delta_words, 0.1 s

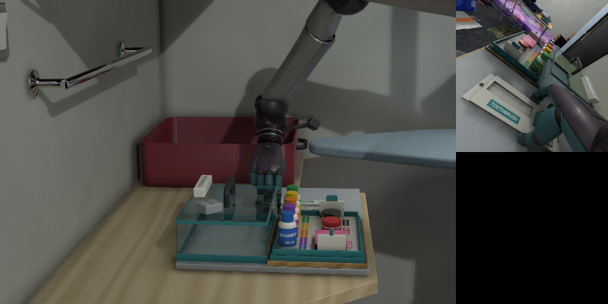R 98 512 1682, 0 100 0, -13 0 -99, 70, tips 15 4 125, 24 89 125, 6 88 125, -10 40 66, -22 39 59. Base. Camera 541, 0 23 97, 100 2 0

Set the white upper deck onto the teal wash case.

R right 0 close 15t500502500i500499500m500499500r500500500l500500500 B500500500
